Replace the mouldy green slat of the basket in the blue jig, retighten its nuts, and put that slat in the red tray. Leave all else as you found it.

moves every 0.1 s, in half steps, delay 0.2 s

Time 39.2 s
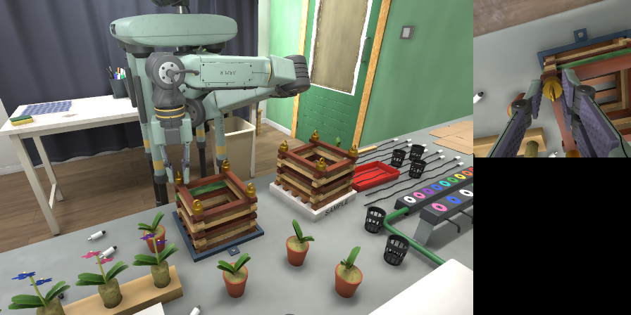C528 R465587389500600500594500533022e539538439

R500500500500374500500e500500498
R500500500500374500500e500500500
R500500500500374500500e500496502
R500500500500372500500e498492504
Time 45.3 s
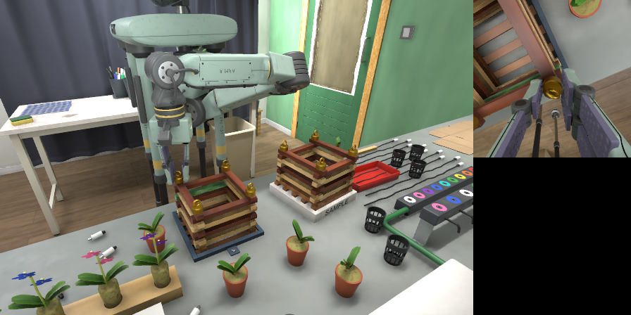C528 R465587389500600500401500487022e539536440

R500500502500378500500e500500500
R500498502500378500500e500498502
R500498500500380500500e498490504
R500496500500378500500
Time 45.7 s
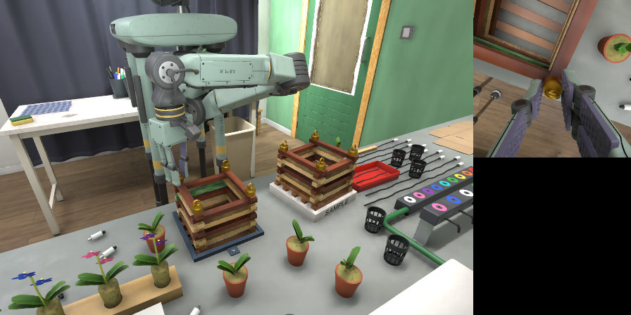C528 R465587389500600500444500417022e539537440

R500496500500384500500e495478512
R500496500500424500500e500500502
R500500500500472502500
hold
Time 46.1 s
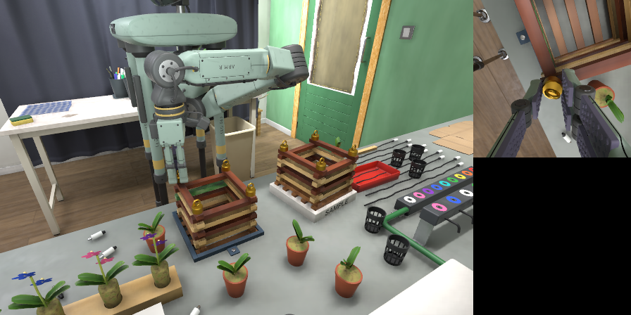C528 R465586390500600500521500402022e538532442

R500500500500500500500
R500496500500504500500
R500476500500524500500
R498454498500552500500
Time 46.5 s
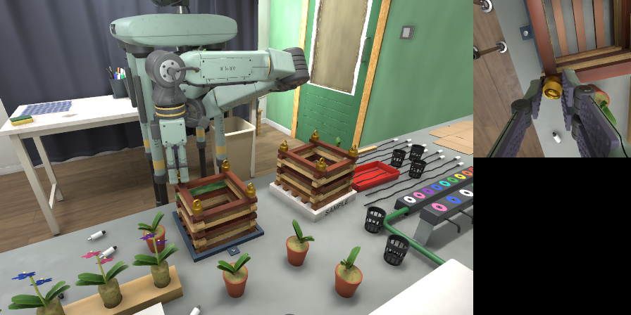C528 R465586389500600500526500403022e538534442

R483452491500586498500e489522457
R462470481500610498500e476536428
R431496463500620500500e454542399
R406518451500622500500e434532393
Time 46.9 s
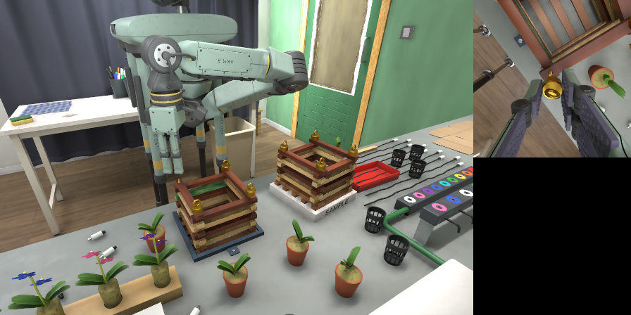C528 R463578388500600500482500402022e538536438

R396542448500626500500e424520401
R404562451498626500500
R429586463498624502500e453538441
R452608476498620502500e475550462
